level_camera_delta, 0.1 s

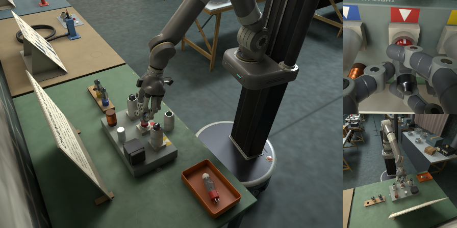R -105 731 817, -28 94 -19, 54 -2 -84, 30, tips 0 -19 174, 30 -9 172, 0 34 181, -30 -5 173. Base. Camera 880, 1 67 74, 100 -1 0

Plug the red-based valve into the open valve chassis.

R500502501501500500504t500496500i500504500m500502500r500504500 B500500500
